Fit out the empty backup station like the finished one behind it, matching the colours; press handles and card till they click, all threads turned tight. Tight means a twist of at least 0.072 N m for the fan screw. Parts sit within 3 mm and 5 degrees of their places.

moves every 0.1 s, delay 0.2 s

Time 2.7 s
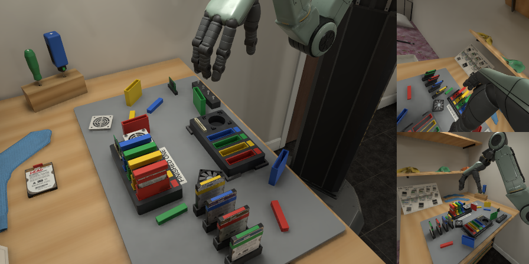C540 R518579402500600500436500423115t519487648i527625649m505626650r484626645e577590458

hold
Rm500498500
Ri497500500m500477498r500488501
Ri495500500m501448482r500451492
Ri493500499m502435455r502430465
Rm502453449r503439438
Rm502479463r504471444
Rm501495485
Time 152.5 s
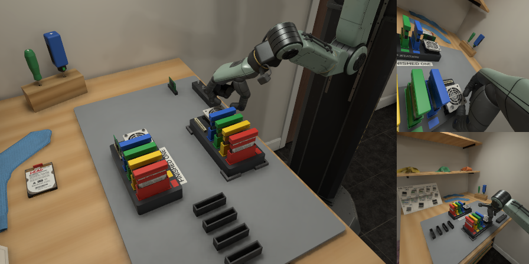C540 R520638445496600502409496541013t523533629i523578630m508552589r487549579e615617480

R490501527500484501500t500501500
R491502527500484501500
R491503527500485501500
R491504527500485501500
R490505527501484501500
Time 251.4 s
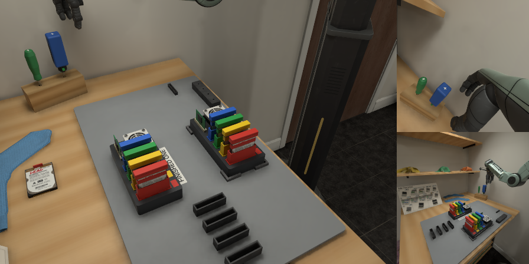C540 R403593496495600500435497576067t520513648i531599650m508599650r486549580e506568494

R500500501
hold
R501500500
hold
hold
hold
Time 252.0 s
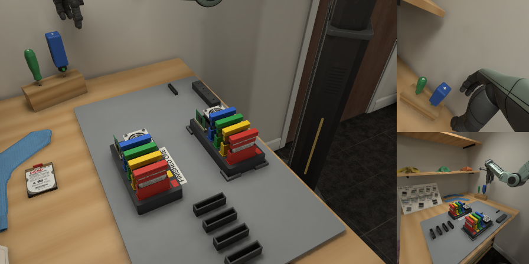C540 R403593497495600500435497576067t520513648i531599650m508599650r486549580e506568494

hold
hold
hold
hold
hold
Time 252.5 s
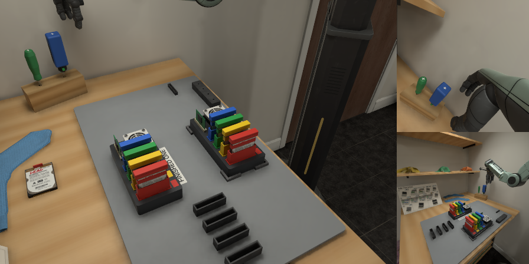C540 R403593497495600500435497576067t520513648i531599650m508599650r486549580e507569494

hold
hold
hold
hold
hold
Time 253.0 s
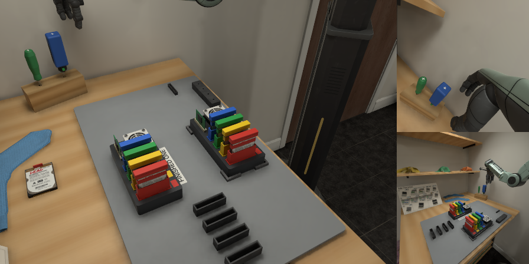C540 R403593497495600500435497576067t520513648i531599650m508599650r486549580e507569494

done
